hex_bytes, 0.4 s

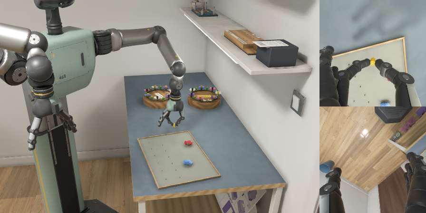R -361 551 895, 0 100 0, 60 0 80, 126, tips 0 -75 145, 23 74 147, 0 74 147, -23 74 147. L 76 861 1520, -2 100 0, 100 2 -7, 7, tips 0 13 144, 23 -82 144, 0 -12 146, -23 -81 144. Base. Camera 944, 0 45 89, 100 1 0

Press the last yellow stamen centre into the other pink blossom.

8008057FF800800800000800800800800800800800800800800800800CD77B97AB81D7EC803FFF80080080080080080080080080080081580D800800800
